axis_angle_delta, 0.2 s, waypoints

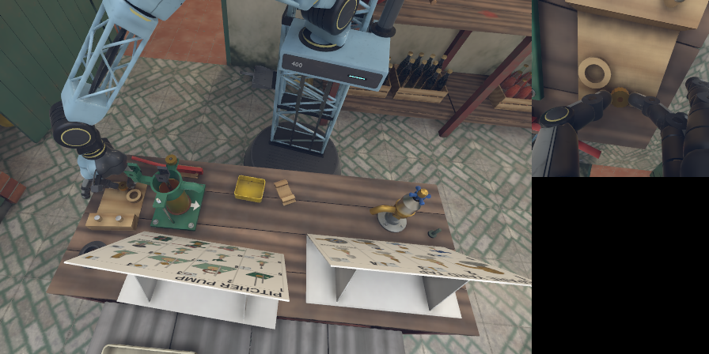R 686 -490 31, 1 -3 -100, 38 -93 3, 23, tips 0 -24 175, 30 100 174, 0 21 177, -30 100 174. Base. Camera 964 27 780, -50 -10 -86, -27 96 5

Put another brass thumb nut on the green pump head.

position: -0.1 0.1 2.0; rotation: 0.02 0.02 1.00 0.7; gripper: 0.8; thumb: 0.0 2.2 -0.9; index: 0.0 -0.1 0.1; middle: 0.0 -3.4 -1.6; ring: 0.0 -0.1 0.1
base: 0.0 0.0 0.0
